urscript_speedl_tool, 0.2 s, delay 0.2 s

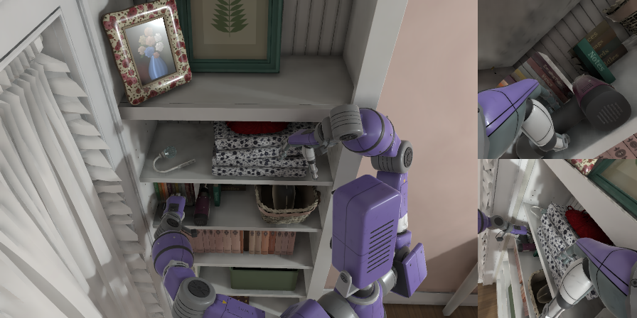R 156 698 735, 0 100 0, -68 0 73, 96, tips 15 -12 123, 23 106 124, 6 106 125, -10 40 66. L -230 1063 875, -7 88 47, -4 47 -88, 43, tips 15 -18 124, 21 -75 125, 4 -76 125, -12 -79 122. Camera 2285, -1 68 74, 100 1 0

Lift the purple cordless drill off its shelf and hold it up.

speedl(in_tool([0.000, 0.000, 0.000, 0.00, 0.00, 0.00]), a=5) # right
rq_move(0) # right
set_thumb([0.000, 0.000, 0.000]) # right
set_index([0.000, 0.000, 0.000]) # right
set_middle([0.000, 0.000, 0.000]) # right
set_ring([0.000, 0.000, 0.000]) # right
speedl(in_tool([0.000, 0.000, 0.000, 0.00, 0.00, 0.00]), a=5) # left
rq_move(197) # left
set_thumb([0.017, -0.159, -0.058]) # left
set_index([-0.005, 0.091, -0.025]) # left
set_middle([0.000, 0.044, -0.014]) # left
set_ring([0.000, 0.025, -0.005]) # left
